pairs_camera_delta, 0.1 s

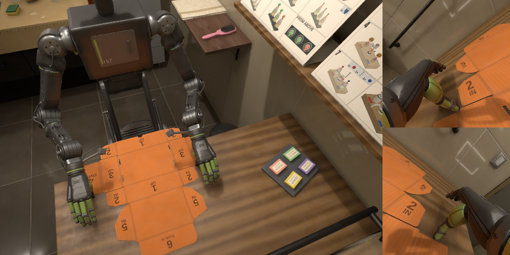R -356 292 865, 12 86 50, 33 44 -84, 96, tips 14 -16 120, 21 102 125, 4 106 125, -12 107 122, -28 104 102. L 45 182 958, 11 86 50, -34 -44 83, 96, tips 16 14 121, 21 -106 124, 4 -106 126, -13 -107 122, -28 -103 103. Base. Camera 1734, 3 -59 -81

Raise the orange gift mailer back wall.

R: position x=-1 y=+0 z=-2 rotation rx=+0.8 ry=+0.4 rz=-0.6 thumb thumb_x=+1 thumb_y=-1 thumb_z=+0 index index_x=+0 index_y=+4 index_z=-1 middle middle_x=+0 middle_y=+0 middle_z=+0 ring ring_x=+0 ring_y=+1 ring_z=+0 little little_x=+0 little_y=+0 little_z=+0 | L: position x=-1 y=-2 z=-3 rotation rx=-0.4 ry=+0.8 rz=-0.1 thumb thumb_x=+1 thumb_y=-1 thumb_z=+0 index index_x=+0 index_y=+0 index_z=+0 middle middle_x=+0 middle_y=+0 middle_z=+0 ring ring_x=+0 ring_y=+0 ring_z=+0 little little_x=+0 little_y=-1 little_z=-1 | base forward=+0 left=+0 turn_left=+0.0
